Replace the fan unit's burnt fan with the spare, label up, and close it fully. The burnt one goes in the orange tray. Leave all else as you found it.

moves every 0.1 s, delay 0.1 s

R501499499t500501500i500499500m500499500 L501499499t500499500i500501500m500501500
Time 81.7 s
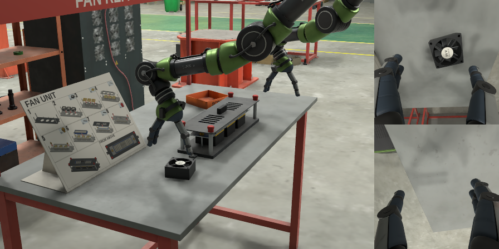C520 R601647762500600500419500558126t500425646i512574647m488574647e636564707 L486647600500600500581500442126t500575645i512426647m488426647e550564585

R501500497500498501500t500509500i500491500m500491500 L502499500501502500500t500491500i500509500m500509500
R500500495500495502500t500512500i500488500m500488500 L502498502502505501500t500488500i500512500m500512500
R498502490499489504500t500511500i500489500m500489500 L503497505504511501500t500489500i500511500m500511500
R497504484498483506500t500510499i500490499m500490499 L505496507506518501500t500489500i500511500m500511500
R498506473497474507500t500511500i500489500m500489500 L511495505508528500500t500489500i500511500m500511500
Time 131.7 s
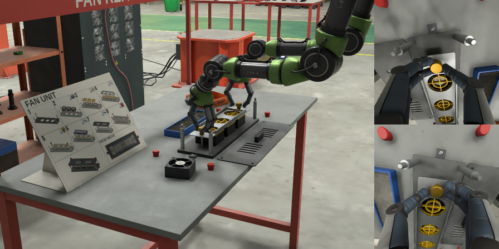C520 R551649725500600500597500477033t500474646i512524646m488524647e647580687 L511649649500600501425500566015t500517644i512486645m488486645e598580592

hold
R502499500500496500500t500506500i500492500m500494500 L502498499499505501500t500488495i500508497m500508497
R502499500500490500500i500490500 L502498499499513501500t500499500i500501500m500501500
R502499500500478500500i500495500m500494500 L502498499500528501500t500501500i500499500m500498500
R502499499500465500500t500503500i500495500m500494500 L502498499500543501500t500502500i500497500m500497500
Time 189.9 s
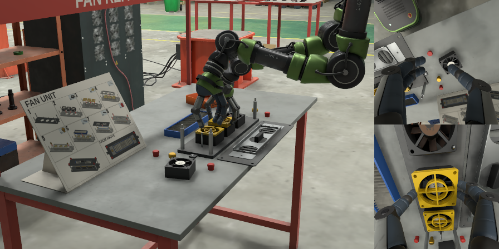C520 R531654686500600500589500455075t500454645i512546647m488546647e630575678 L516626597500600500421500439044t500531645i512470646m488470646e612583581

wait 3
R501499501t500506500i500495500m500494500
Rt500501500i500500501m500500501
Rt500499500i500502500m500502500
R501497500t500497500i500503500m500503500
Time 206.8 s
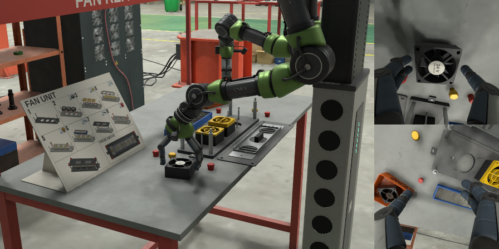C520 R538627740500600500495500400097t500442646i512556647m488557647e604583669 L493662599500600499404500527098t500558645i512443647m488443647e582574560

hold
hold
Lt500491500i500508500m500508500
Lt500488500i500511500m500512500
Lt500488500i500511500m500512500
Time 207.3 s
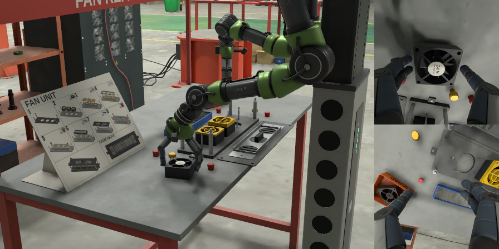C520 R538627740500600500495500400097t500442646i512556647m488557647e604583669 L493662599500600499404500527090t500554645i512447647m488447647e582574560

Lt500498500i500501500m500502500
Lt500492500i500505500m500506500
Lt500486499i500510500m500511500
Lt500482498i500514499m500514499
hold
Lt500482498i500515499m500516499
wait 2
L501493499
L501485499
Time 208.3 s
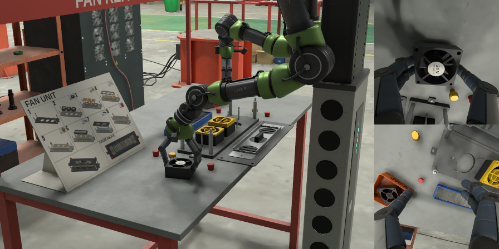C520 R538627740500600500495500400097t500442646i512556647m488557647e604583669 L493662599500600499404500527075t500545645i512454647m488454647e582574560

L500470500
L500456500
L500444501
L500439504
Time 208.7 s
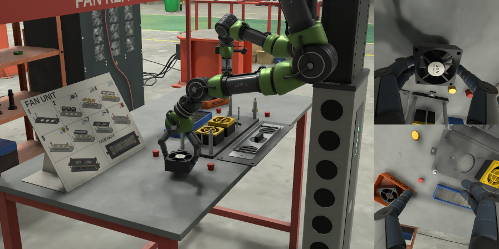C520 R538627740500600500495500400097t500442646i512556647m488557647e604583669 L493654599500600499404500527075t500545645i512454647m488454647e584573559

L498441517500501500500
L495449534500502500500
L491465554500503500500
L488481569500504500500
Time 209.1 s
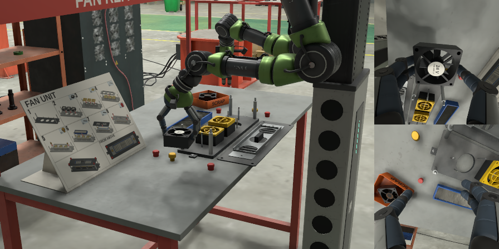C520 R539627740500600500495500400097t500442646i512556647m488557647e604583669 L492635603500600500404500528074t500545645i512454647m488454647e583573555

L487493578500504499500
L487498582500504499500
L487499582501504499500
L487498582501505500500
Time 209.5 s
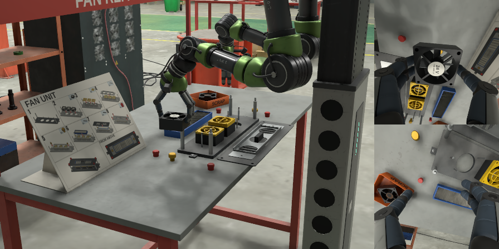C520 R538627740500600500495500400097t500442646i512556647m488557647e604583669 L488631627500600499405500532074t500545645i512454647m488454647e563580559

L488498582501505500500
L488498581500505500500
L488498581501505500500
L487498581501505500500
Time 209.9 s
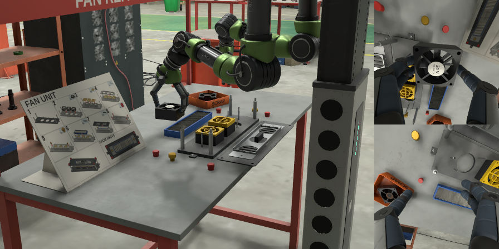C520 R538627740500600500495500400097t500442646i512556647m488557647e604583669 L483631655500600499407501537074t500545645i512454647m488454647e546583577

L487498581501505500500
L487498581501505500500
L487498579501505500500
L488500575501504500500
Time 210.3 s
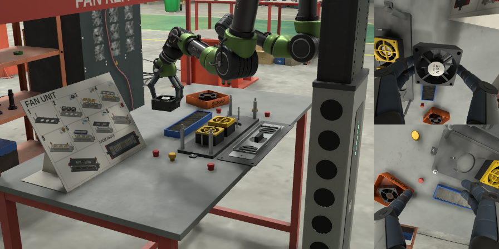C520 R538627741500600500495500400097t500442646i512556647m488557647e604583669 L478631682500600499409501542074t500545645i512454647m488454647e535580599

L490509561501503500500
L493518545501503500500
L496522524
L498519510
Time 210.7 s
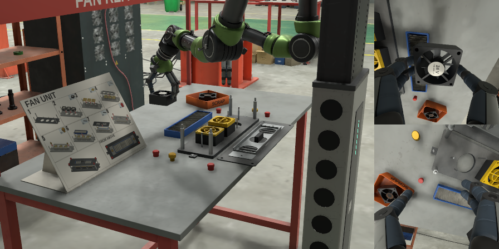C520 R538627741500600500495500400097t500442646i512556647m488557647e604583669 L474634704501600499411501546074t500545645i512454647m488454647e526571619

L500513501
L500507499
hold
hold
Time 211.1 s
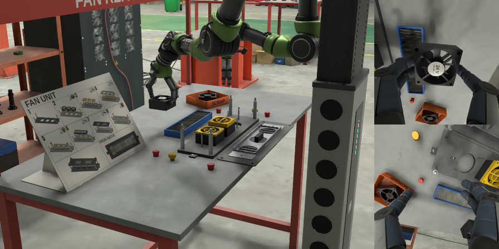C520 R538627740500600500495500400097t500442646i512556647m488557647e604583669 L473639707501600499412501547074t500545645i512454647m488454647e525569622

hold
hold
B495497500
B485491500
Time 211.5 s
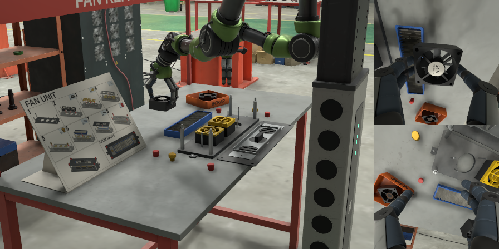C520 R538627741500600500495500400097t500442646i512556647m488557647e604583669 L473640708501600499412501547074t500545645i512454647m488454647e525569622

B473485500
L506496499500500501500 B463479500
L507496499 B455475500
B449471500
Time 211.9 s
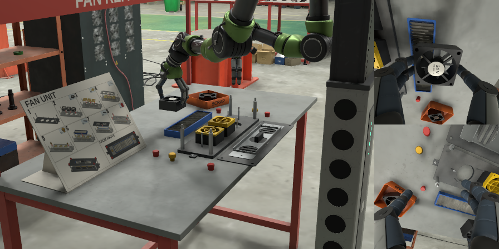C520 R552627741500600500495500400097t500442646i512556647m488557647e616583669 L486640708501600500412501547074t500545645i512454647m488454647e537569622

B445468500
B442467501
B443467501
B445469500
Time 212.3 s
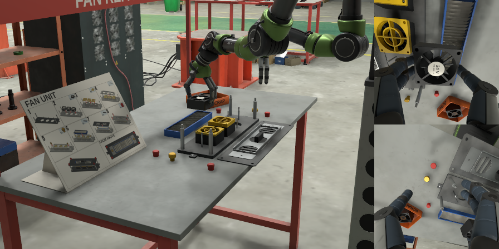C520 R579627742500600500496500400097t500442646i512556647m488557647e642583671 L514640709500600499412501547074t500545645i512454647m488454647e563569624

B450471500
B456475500
B465480500
B475486500
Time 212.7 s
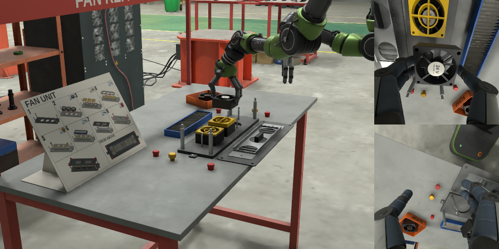C520 R603627743500600500496500400097t500442646i512556647m488557647e666583672 L538640710500600499412500547074t500545645i512454647m488454647e587569625

B486492500
hold
hold
hold
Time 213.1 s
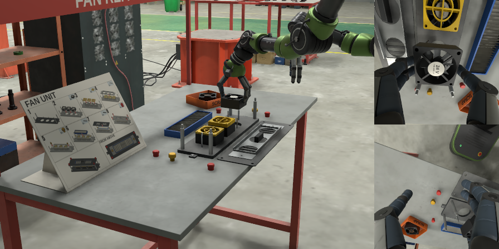C520 R609627743500600500496500400097t500442646i512556647m488557647e675583672 L544640710500600499412500547074t500545645i512454647m488454647e595569625

hold
hold
hold
hold
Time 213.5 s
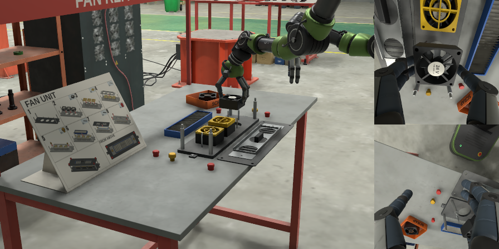C520 R608627743500600500496500400097t500442646i512556647m488557647e674583672 L543640710500600499412501547074t500545645i512454647m488454647e595569625

hold
hold
L499506499
L499513499
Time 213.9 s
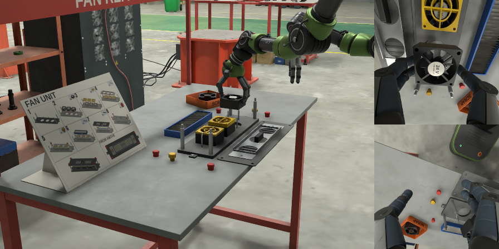C520 R608627743500600500496500400097t500442646i512556647m488557647e674583672 L543640710500600499412501547074t500545645i512454647m488454647e595569625

L500515499
L501513498
L501508498
L500505498
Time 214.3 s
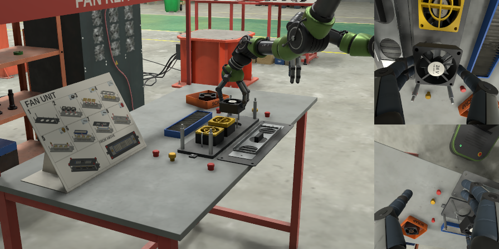C520 R608627743500600500496500400097t500442646i512556647m488557647e674583672 L543645710500600499412501547074t500545645i512454647m488454647e594568626

hold
hold
hold
hold
hold
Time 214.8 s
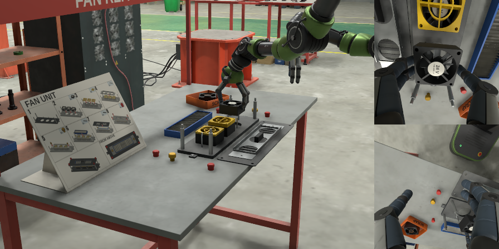C520 R608627743500600500496500400097t500442646i512556647m488557647e674583672 L543646710500600499412501547074t500545645i512454647m488454647e594567627

hold
hold
L501499498
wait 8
L501499499
L502500499
L502502499
L501504499
L500505499501499500500
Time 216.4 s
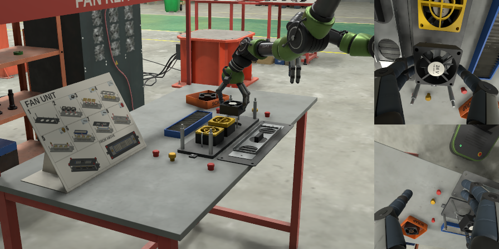C520 R608627743500600500496500400097t500442646i512556647m488557647e674583672 L543647710500600499412501547074t500545645i512454647m488454647e594568627

L500506499
L500507499
L501507499
L501505499
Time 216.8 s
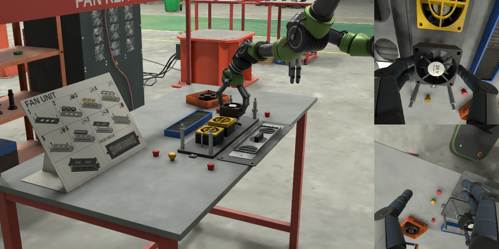C520 R608627743500600500496500400097t500442646i512556647m488557647e674583672 L543649710500600500411500546074t500545645i512454647m488454647e594567627

hold
hold
hold
L501505498
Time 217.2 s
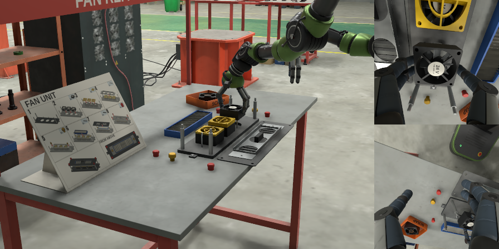C520 R608627743500600500496500400097t500442646i512556647m488557647e674583672 L543651710500600500411500546074t500545645i512454647m488454647e594566628

L501512498
L500518498
L501519498
L501516498
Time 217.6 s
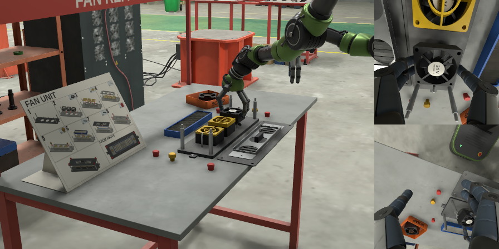C520 R608627743500600500496500400097t500442646i512556647m488557647e674583672 L543655710500600500411500546074t500545645i512454647m488454647e593565629

L501512498
R501499498
hold
hold
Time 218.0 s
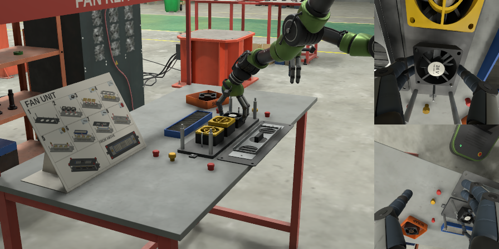C520 R608627743500600500496500400097t500442646i512556647m488557647e674583672 L543659710500600500411500546074t500545645i512454647m488454647e592563633

hold
Lt500487499i500511499m500512499
Lt500496500i500504500m500504500
Lt500501500i500499500m500499500
L500496499t500502500i500498500m500498500
L500484499t500503500i500496500m500496500
L500469499t500504500i500496500m500496500
L500454498t500509500i500491500m500491500
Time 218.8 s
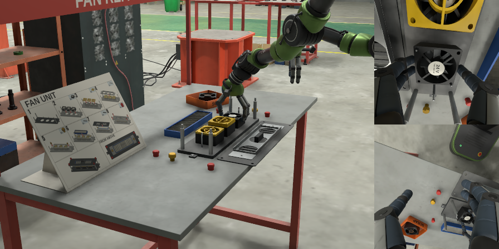C520 R608627743500600500496500400097t500442646i512556647m488557647e675583672 L543658710500600500411500546080t500548645i512451647m488452647e592563632

L498447493i500494500m500494500
L490453478
L481466460
L473482446
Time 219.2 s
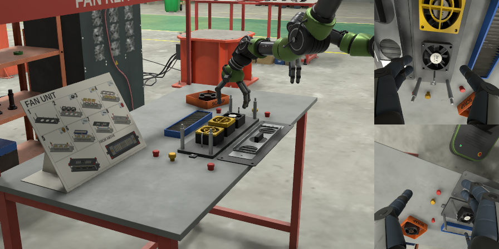C520 R608627743500600500496500400097t500442646i512556647m488557647e675583672 L542643708500600500411500546095t500556645i512445647m488445647e595569624

L471495442
L475509450
L483520464
L491523480
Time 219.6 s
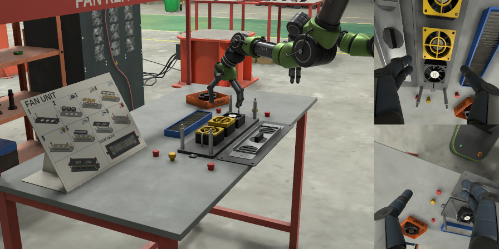C520 R608627743500600500496500400097t500442646i512556647m488557647e674583672 L533639691500600500411500546095t500557645i512445647m488445647e596576611

L497519491
L499512496
L500506498
hold
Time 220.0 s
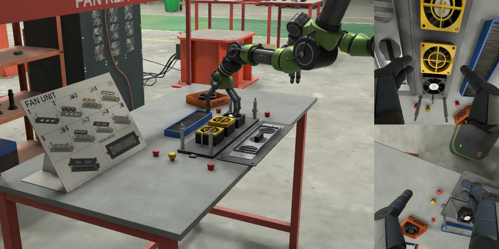C520 R608627743500600500496500400097t500442646i512556647m488557647e674583672 L531646686501600500411500546095t500557645i512445647m488445647e596576608

L501501499
L501500499
hold
hold
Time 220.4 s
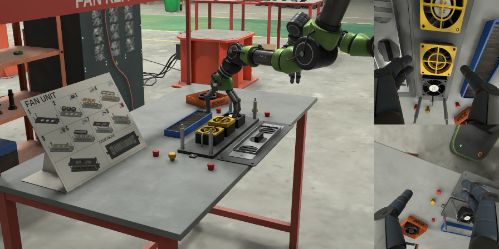C520 R608627743500600500496500400097t500442646i512556647m488557647e674583672 L531647686500600500411500546095t500557645i512445647m488445647e596576608

hold
L500507499
L500515500
L500519499
L501518500
L501511499
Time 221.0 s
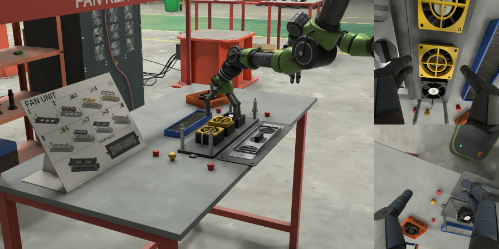C520 R608627743500600500496500400097t500442646i512556647m488557647e674583672 L531651686501600500411500546095t500557645i512445647m488445647e595576609

hold
hold
hold
Lt500495500i500504500m500504500
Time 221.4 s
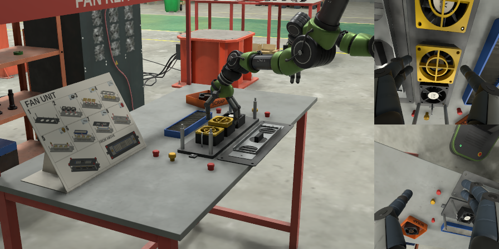C520 R608627743500600500496500400097t500442646i512556647m488557647e674583672 L531654686500600500411500546095t500557645i512445647m488445647e595575610

Lt500487500i500511500m500512500
Lt500487500i500511500
Lt500498500i500501500m500501500
Lt500496500i500502500m500502500
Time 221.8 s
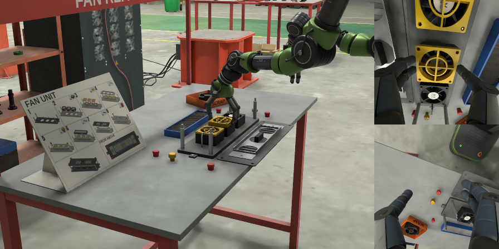C520 R608627743500600500496500400097t500442646i512556647m488557647e674583672 L531654686500600500411500546079t500548645i512452647m488452647e595576610

Lt500491500i500506500m500506500
Lt500487500i500510500m500510500
hold
Lt500488499i500510499m500511499
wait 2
Li500510500m500510500
hold
L500493499
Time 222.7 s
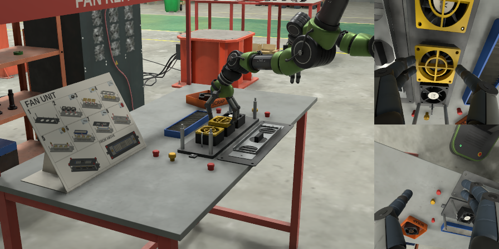C520 R608627743500600500496500400097t500442646i512556647m488557647e674583672 L531654686500600500411500546075t500546645i512453646m488453646e595576610

L501486501
L506477509
L512474521
L521479539
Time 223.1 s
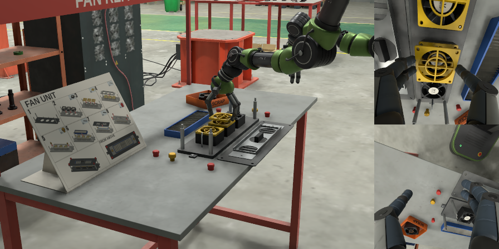C520 R608627743500600500496500400097t500442646i512556647m488557647e674583672 L532649688500600500411500546075t500545645i512453647m488453647e596576610

L528489554
L530502555
L526510547
L517514529
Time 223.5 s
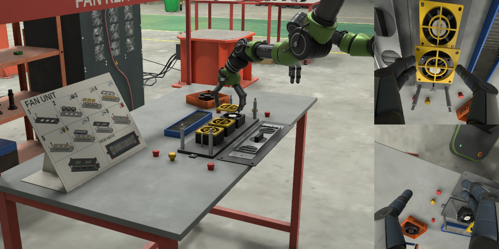C520 R608627743500600500496500400097t500442646i512556647m488557647e674583672 L540646704500600500411500546075t500545645i512453647m488453647e595571620

L509514513
L503510503
L501506499
hold
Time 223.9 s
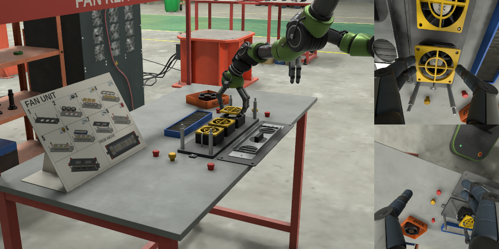C520 R608627743500600500496500400097t500442646i512556647m488557647e675583672 L543651710500600500411500546075t500545645i512453647m488453647e594567628

hold
hold
hold
hold
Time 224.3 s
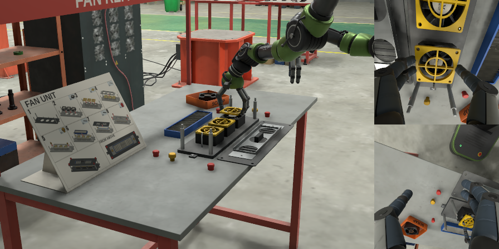C520 R608627743500600500496500400097t500442646i512556647m488557647e675583672 L543651710500600500411500546075t500545645i512453647m488453647e593566628

hold
L501504498
L501508498
L501511498
L501510499
